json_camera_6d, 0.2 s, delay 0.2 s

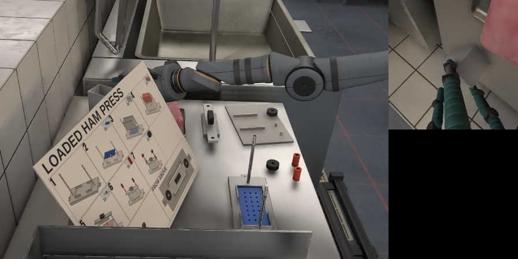R -209 -107 1306, -83 10 55, 33 88 34, 65. Base. Camera 706, 5 -84 -54
{"arm": {"position": [-0.209, -0.107, 1.306], "rotation": [0.446, -0.466, 0.764, 0.331, 0.879, 0.343], "gripper": 0.065}, "base": [0.000, 0.000, 0.000]}

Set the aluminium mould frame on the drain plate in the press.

{"arm": {"position": [-0.209, -0.114, 1.302], "rotation": [0.445, -0.466, 0.764, 0.333, 0.879, 0.342], "gripper": 0.046}, "base": [0.000, 0.000, 0.000]}
